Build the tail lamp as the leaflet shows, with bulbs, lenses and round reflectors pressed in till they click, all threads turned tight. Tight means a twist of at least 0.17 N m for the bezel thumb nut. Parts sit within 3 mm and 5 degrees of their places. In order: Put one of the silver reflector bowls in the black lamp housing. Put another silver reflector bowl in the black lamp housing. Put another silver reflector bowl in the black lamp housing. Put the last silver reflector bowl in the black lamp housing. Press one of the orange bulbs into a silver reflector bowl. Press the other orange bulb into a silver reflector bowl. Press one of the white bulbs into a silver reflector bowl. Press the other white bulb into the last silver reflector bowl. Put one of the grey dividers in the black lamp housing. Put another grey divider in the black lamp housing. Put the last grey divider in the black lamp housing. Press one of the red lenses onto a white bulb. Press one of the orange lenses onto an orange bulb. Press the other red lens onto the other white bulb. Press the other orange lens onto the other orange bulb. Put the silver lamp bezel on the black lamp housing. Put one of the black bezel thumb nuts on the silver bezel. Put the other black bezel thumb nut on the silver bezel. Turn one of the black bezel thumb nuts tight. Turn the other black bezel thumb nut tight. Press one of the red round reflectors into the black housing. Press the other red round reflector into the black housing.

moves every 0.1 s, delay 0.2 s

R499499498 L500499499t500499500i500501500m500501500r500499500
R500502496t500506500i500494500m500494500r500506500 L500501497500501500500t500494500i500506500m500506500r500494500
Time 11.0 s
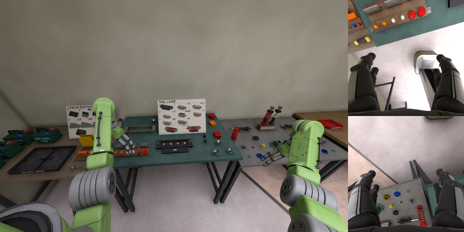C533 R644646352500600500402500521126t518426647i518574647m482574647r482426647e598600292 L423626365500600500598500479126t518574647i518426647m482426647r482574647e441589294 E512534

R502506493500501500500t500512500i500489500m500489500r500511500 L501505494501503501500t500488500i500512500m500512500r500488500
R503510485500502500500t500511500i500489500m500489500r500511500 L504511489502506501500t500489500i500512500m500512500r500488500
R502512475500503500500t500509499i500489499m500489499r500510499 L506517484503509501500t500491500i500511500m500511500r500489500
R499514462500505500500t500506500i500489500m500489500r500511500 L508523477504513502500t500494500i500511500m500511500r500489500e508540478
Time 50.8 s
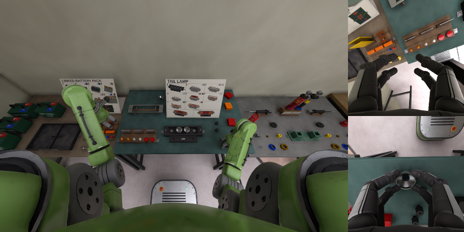C557 R590697322500600500400500499021t519481646i518518645m482519645r482480645e553640254 L408642334493599514590512458040t518528646i518472646m482472646r482528646e441614263 E500557

R500478499
R497470501
R483469508
R467474517
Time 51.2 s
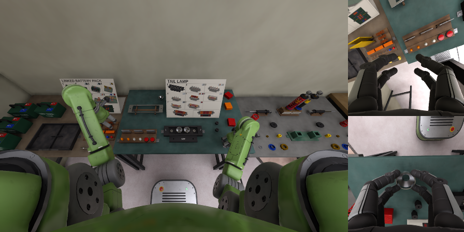C557 R589690322500600500400500499021t519481646i518518645m482519645r482480645e553640254 L408642334493599514590512458040t518528646i518472646m482472646r482528646e441614263 E500557

R455485524
R448495528
R445500529
R444501529500501501500
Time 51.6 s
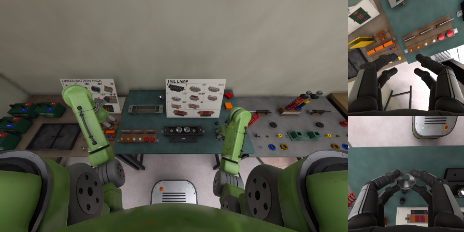C557 R574681330501600500400501499021t519481646i518518645m482519645r482480645e552637258 L408642335493599514590512458040t518528646i518472646m482472646r482528646e441614264 E500557

R444501529
R445501528
R453506524
R464513518
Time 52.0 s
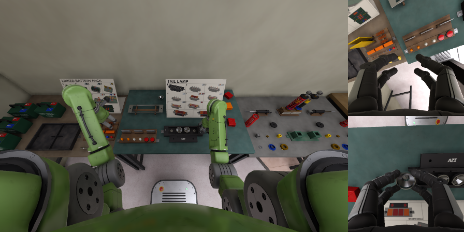C557 R550681343501600499400501500021t519481646i518518645m482519645r482480645e549637267 L408642334493599514590512458040t518528646i518472646m482472646r482528646e441614263 E500557

R480518510
R493519503
R500514500
R501508499
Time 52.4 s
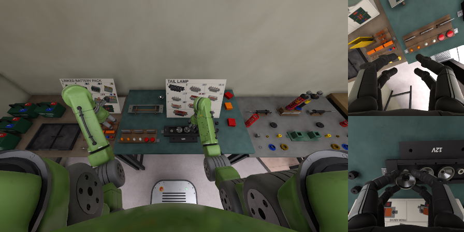C557 R537686349501600499400501499021t519481646i518518645m482519645r482480645e545637274 L408642334493599514590512458040t518528646i518472646m482472646r482528646e442614263 E500557

hold
hold
hold
hold
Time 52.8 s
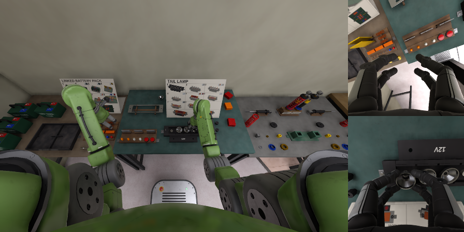C557 R536690350500600499400500499021t519481646i518518645m482519645r482480645e545637274 L408642334493599514590512458040t518528646i518472646m482472646r482528646e441614263 E500557

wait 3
R501501499
R501503499i501488496m501487495r501514495
R501504499i501488496m501487495r501514495
R501505499i501488496m501487495r501514495
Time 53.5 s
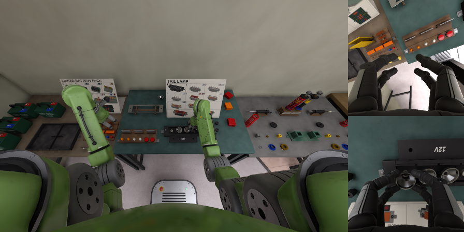C557 R536690350500600500400500499021t519481646i518518645m482519645r482480645e545637274 L408642334493599514590512458040t518528646i518472646m482472646r482528646e441614263 E500557

R501505499i501488497m501487496r501514496
R501504499i501488497m501487496r501514496
R501504499i501488496m501487496r501514496
R500504499i501488495m501487495r501514495
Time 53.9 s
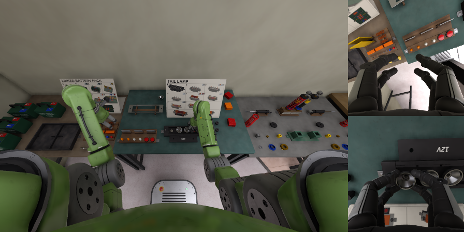C557 R537693350500600500400500499021t519481646i518518645m482519645r482480645e545638274 L408642334493599514590512458040t518528646i518472646m482472646r482528646e442614263 E500557

R500504499i502488495m501486495r501513495
R500505499i502488495m502487495r502513495
Ri502488496m502487496r502513496
R501501499i502488496m502487496r502513496
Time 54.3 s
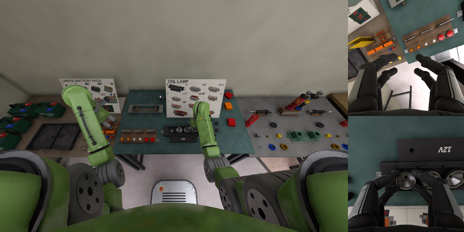C557 R537695350500600500400500499021t519481646i518518646m482519646r482480646e545638274 L408642334493599514590512458040t518528646i518472646m482472646r482528646e441614263 E500557

Ri502488496m502487496r502513496
Ri502488496m502487495r502513495
Ri502488496m502487495r502513495
Rt499504498i501494498m501493498r501507498 L503500499499500500500t500504500i500496500m500496500r500504500
Rt500499500i500499500m500500501r500500501 L508503498498500499500
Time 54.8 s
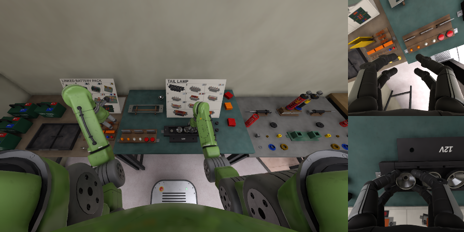C557 R537696350500600500400500499021t519481646i518518646m482519645r482480645e546638274 L408642334493599514590512458040t518528646i518472646m482472646r482528646e442614263 E500557

R501500498i500501500m500501500r500499500 L515507497497500498500i500496500m500496500r500504500
Rt500499500i500501500m500501500r500499500 L522511497496501498500
R501499498t500498500i500502500m500502500r500498500 L531516499496501497500
R500496499t500497500i500503500m500503500r500497500 L537520501497500497500
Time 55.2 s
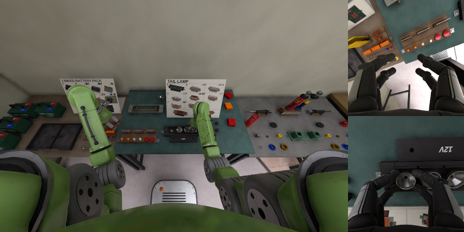C557 R537696350500600500400500499024t519480646i518520646m482521646r482478646e546638274 L412644334495599510590509457047t518532646i518469646m482469646r482531646e443614263 E500557

R501487499t500496500i500504500m500504500r500496500 L540523505
R502476498501502500500 L539523511
R513471493501506499500t500498500i500503500 L534522517502501499500
R531474486502511500500t500498500 L528521522
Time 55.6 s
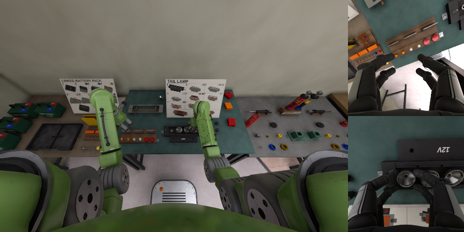C557 R537692350500600500400500500031t519476646i518523646m482524646r482475646e545638273 L428653335498600506590505457048t518532646i518468646m482468646r482532646e446616260 E500557

R547480479502515500500t499498501i500502501m500501501 L523518524502500499500
R558485474502518500500r500499501 L518514522502500499500
R563488472503520499500 L513510518
R563490471503520499500 L508506513
